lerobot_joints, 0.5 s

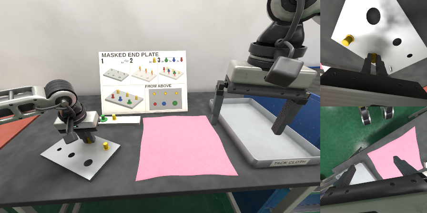R joints 118 31 -92 101 -64 97 -108, 392 -95 1031, 0 0 -100, 0 100 0, 110. L joints 82 77 -85 116 -104 82 -121, 419 357 849, 22 7 -97, -33 94 0, 13. Torso joints 317. Base. Camera 127 21 1213, 83 21 -53, 24 -97 0
{"right_j1.pos": 117.8, "right_j2.pos": 31.2, "right_j3.pos": -92.0, "right_j4.pos": 101.5, "right_j5.pos": -64.1, "right_j6.pos": 97.3, "right_j7.pos": -108.5, "right_grip.pos": 100, "left_j1.pos": 82.1, "left_j2.pos": 76.6, "left_j3.pos": -84.8, "left_j4.pos": 115.6, "left_j5.pos": -103.8, "left_j6.pos": 81.6, "left_j7.pos": -120.8, "left_grip.pos": 12, "t1.pos": 317.4, "forward.pos": 0.0, "left.pos": 0.0, "turn_left.pos": 0.0}

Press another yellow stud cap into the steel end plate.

{"right_j1.pos": 117.7, "right_j2.pos": 31.2, "right_j3.pos": -92.0, "right_j4.pos": 101.5, "right_j5.pos": -64.1, "right_j6.pos": 97.2, "right_j7.pos": -108.5, "right_grip.pos": 100, "left_j1.pos": 82.2, "left_j2.pos": 76.8, "left_j3.pos": -84.7, "left_j4.pos": 115.9, "left_j5.pos": -104.0, "left_j6.pos": 81.5, "left_j7.pos": -120.6, "left_grip.pos": 29, "t1.pos": 317.5, "forward.pos": 0.1, "left.pos": 0.0, "turn_left.pos": 0.0}
